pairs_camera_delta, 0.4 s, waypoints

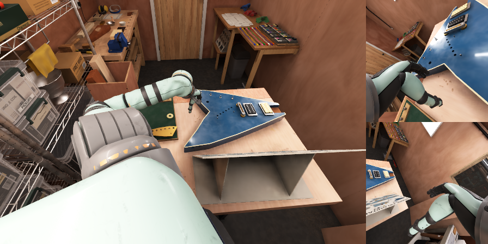R 284 -75 105, 0 66 75, 87 -38 33, 81, tips 13 -10 103, 18 89 104, 3 90 105. L 53 -75 732, 0 66 75, -52 64 -57, 63, tips 12 -1 105, 20 -77 106, 6 -77 105. Base. Head 60 49. Camera 604, 0 -66 -75

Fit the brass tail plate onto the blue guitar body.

R: position x=+1 y=+1 z=+0 rotation rx=+0.1 ry=+0.0 rz=+0.0 thumb thumb_x=+0 thumb_y=+0 thumb_z=+0 | L: position x=-75 y=+24 z=-20 rotation rx=+0.2 ry=-17.0 rz=-19.5 grip=-1 thumb thumb_x=+0 thumb_y=+0 thumb_z=+0 index index_x=+0 index_y=+0 index_z=+0 middle middle_x=+0 middle_y=+0 middle_z=+0 | base forward=+0 left=+0 turn_left=+0.0 | head pan=-0.1 tilt=-0.1
